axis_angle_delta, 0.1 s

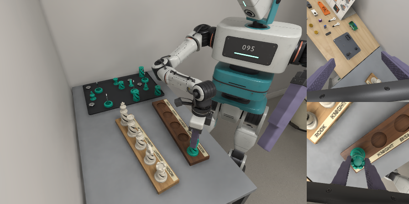R 491 -60 893, 0 0 -100, -99 -17 0, 36. L 700 186 1221, 55 -14 -82, 38 -84 40, 128. Camera 1008 80 1506, -65 -44 -62, -55 84 -1

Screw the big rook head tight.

right position: 0.0 0.0 -0.2; rotation: 0.00 0.00 -1.00 20.0; gripper: 2.6
left position: 0.1 0.0 -0.1; rotation: -0.34 0.86 0.38 0.1
